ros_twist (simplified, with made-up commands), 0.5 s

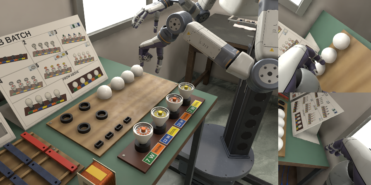R 464 -83 988, 30 15 -94, 83 44 34, 96, tips 15 -12 123, 21 106 124, 4 106 125, -13 107 122, -28 104 102. L 452 213 927, 13 15 -98, -74 67 0, 44, tips 15 -6 124, 15 -87 126, 7 -44 74, -10 -40 66, -21 -39 60. Base. Camera 489 1061 1358, 0 -84 -55, -100 -1 1

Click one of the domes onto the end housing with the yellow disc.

right_twist: {linear: {x: 0.000, y: 0.000, z: 0.000}, angular: {x: 0.00, y: 0.00, z: 0.00}}
right_gripper: {position: 0.096}
right_thumb: {thumb_x: 0.000, thumb_y: 0.000, thumb_z: 0.000}
right_index: {index_x: 0.000, index_y: 0.000, index_z: 0.000}
right_middle: {middle_x: 0.000, middle_y: 0.000, middle_z: 0.000}
right_ring: {ring_x: 0.000, ring_y: 0.000, ring_z: 0.000}
right_little: {little_x: 0.000, little_y: 0.000, little_z: 0.000}
left_twist: {linear: {x: 0.086, y: -0.189, z: -0.044}, angular: {x: -0.24, y: 0.22, z: -0.16}}
left_gripper: {position: 0.044}
left_thumb: {thumb_x: 0.000, thumb_y: 0.000, thumb_z: 0.000}
left_index: {index_x: 0.000, index_y: 0.000, index_z: 0.000}
left_middle: {middle_x: 0.000, middle_y: 0.000, middle_z: 0.000}
left_ring: {ring_x: 0.000, ring_y: 0.000, ring_z: 0.000}
left_little: {little_x: 0.000, little_y: 0.000, little_z: 0.000}
cmd_vel: {linear: {x: 0.000, y: 0.000}, angular: {z: 0.000}}
